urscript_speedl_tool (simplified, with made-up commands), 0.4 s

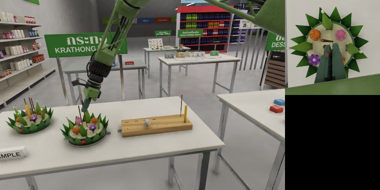R -302 369 731, -42 89 -19, -41 0 91, 3. Base. Camera 490, -1 36 93, 100 3 0

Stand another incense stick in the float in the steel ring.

speedl(in_tool([-0.010, 0.000, 0.022, 0.00, 0.00, 0.00]), a=5)
rq_move(255)
set_base([0.000, 0.000, 0.000])
